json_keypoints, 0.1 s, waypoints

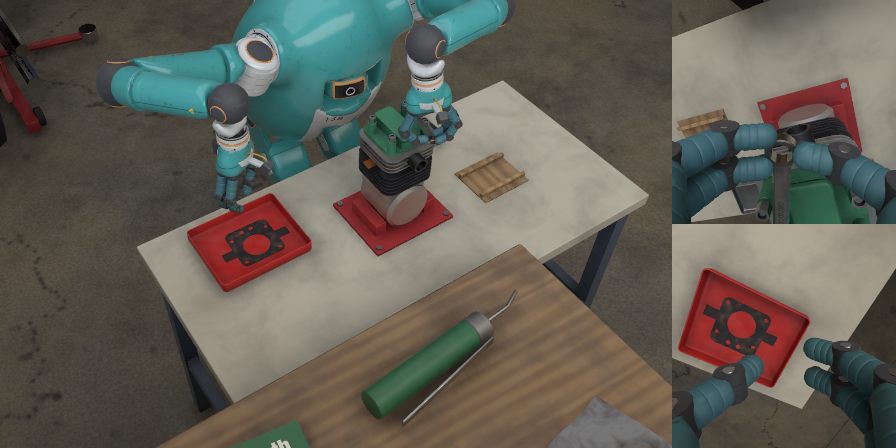R 392 -435 275, 0 -1 -100, 48 -88 1, 28, tips 0 -23 145, 12 22 147, -12 22 147. L 510 -55 313, 9 9 -99, -35 -93 -12, 10, tips 0 14 129, 12 -13 131, -12 -14 131. Base. Camera 1367 -857 1374, -55 37 -75, 56 83 -1
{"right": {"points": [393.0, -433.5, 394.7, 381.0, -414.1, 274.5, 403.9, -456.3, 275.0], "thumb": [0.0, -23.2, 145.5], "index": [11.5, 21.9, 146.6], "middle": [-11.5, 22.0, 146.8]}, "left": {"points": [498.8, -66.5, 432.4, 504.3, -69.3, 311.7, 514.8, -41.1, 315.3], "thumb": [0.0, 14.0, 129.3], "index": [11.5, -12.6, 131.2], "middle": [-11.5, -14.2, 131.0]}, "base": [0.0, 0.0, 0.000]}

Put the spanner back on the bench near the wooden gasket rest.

{"right": {"points": [392.5, -435.0, 394.6, 380.6, -415.6, 274.4, 403.3, -457.5, 274.8], "thumb": [0.0, -22.7, 145.4], "index": [11.5, 21.4, 146.7], "middle": [-11.5, 22.1, 146.8]}, "left": {"points": [491.7, -78.2, 432.9, 498.8, -77.1, 312.7, 506.7, -58.9, 315.0], "thumb": [0.0, 4.5, 123.5], "index": [11.5, -0.3, 124.1], "middle": [-11.5, 0.5, 120.8]}, "base": [0.0, -0.1, 0.000]}
